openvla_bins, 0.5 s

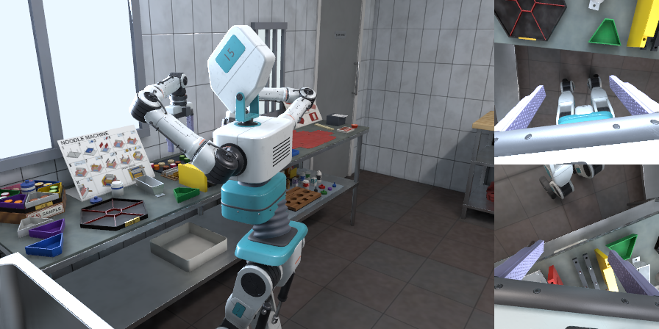R -52 -78 1912, -15 97 19, -92 -6 -40, 128. L -269 -81 1671, 0 95 32, 44 -29 85, 128. Base. Camera 1626, 0 -95 -32

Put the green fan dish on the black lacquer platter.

125 143 120 96 175 140 255 128 128 128 128 128 128 255 128 128 128
